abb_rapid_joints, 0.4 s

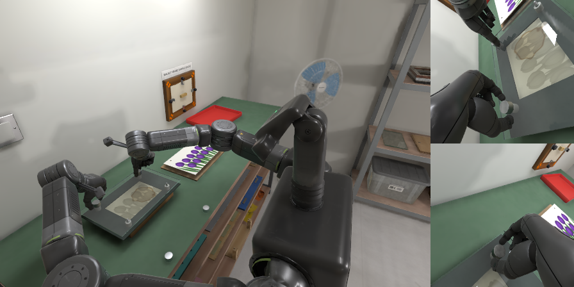R joints 105 9 -90 61 57 -98 114, 678 -95 79, 19 10 -98, 47 -88 0, 16, tips 15 26 125, 15 69 126, 7 44 74, -10 40 66, -22 39 60. L joints 99 25 -78 58 102 -67 -51, 674 107 81, 22 5 -97, -23 97 0, 17, tips 15 -25 124, 15 -69 126, 6 -44 74, -10 -40 66, -21 -39 60. Torso joints 196. Base. Camera 45 434 652, 41 -77 -50, -88 -47 1
T_ROB_R: MoveAbsJ [105.0,9.4,-90.3,61.5,56.7,-98.1,114.4], vmax, fine, tool0;
T_ROB_R: g_MoveTo 15.7;
T_ROB_R: Set_thumb [15.4,25.7,124.9];
T_ROB_R: Set_index [14.9,68.9,125.6];
T_ROB_R: Set_middle [6.7,43.8,74.3];
T_ROB_R: Set_ring [-10.2,40.5,65.7];
T_ROB_R: Set_little [-21.7,38.8,59.5];
T_ROB_L: MoveAbsJ [99.3,25.1,-77.6,58.1,102.1,-66.6,-50.5], vmax, fine, tool0;
T_ROB_L: g_MoveTo 16.8;
T_ROB_L: Set_thumb [15.0,-24.7,124.1];
T_ROB_L: Set_index [15.2,-69.5,125.5];
T_ROB_L: Set_middle [5.8,-43.5,74.0];
T_ROB_L: Set_ring [-9.6,-40.0,65.9];
T_ROB_L: Set_little [-21.3,-39.1,59.6];
Set_torso [195.5];
Set_base [0.0,0.0,0.0];

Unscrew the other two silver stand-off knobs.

T_ROB_R: MoveAbsJ [104.3,2.2,-89.6,50.2,55.8,-105.5,124.9], vmax, fine, tool0;
T_ROB_R: g_MoveTo 0.0;
T_ROB_R: Set_thumb [15.4,33.8,123.6];
T_ROB_R: Set_index [15.4,61.0,124.4];
T_ROB_R: Set_middle [6.6,43.4,74.1];
T_ROB_R: Set_ring [-10.3,40.5,65.3];
T_ROB_R: Set_little [-21.0,38.7,59.0];
T_ROB_L: MoveAbsJ [98.5,19.8,-72.9,45.2,108.5,-77.2,-74.2], vmax, fine, tool0;
T_ROB_L: g_MoveTo 9.5;
T_ROB_L: Set_thumb [15.2,-29.8,124.1];
T_ROB_L: Set_index [15.3,-66.2,125.6];
T_ROB_L: Set_middle [6.2,-43.3,74.0];
T_ROB_L: Set_ring [-9.6,-40.0,66.0];
T_ROB_L: Set_little [-21.0,-39.2,59.1];
Set_base [-0.1,0.0,0.0];
